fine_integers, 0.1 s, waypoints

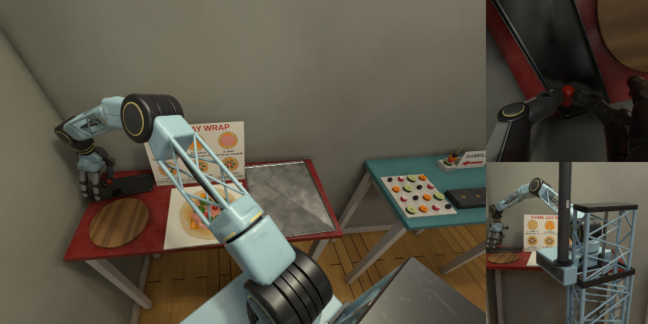R 905 242 64, 2 -2 -100, -62 79 -3, 11, tips 0 -17 175, 30 99 175, 0 18 177, -30 100 175. Base. Camera 5 154 840, 56 -43 -71, -60 -80 0
90516,24218,6438,-10228,29520,-362,1129,0,-1657,17516,3034,9925,17478,0,1802,17668,-3034,9960,17476,0,0,0

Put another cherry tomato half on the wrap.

83424,19252,6783,-10210,29635,-341,31,0,-840,17221,3034,9970,17449,0,475,17197,-3034,9929,17493,5,-3,-2
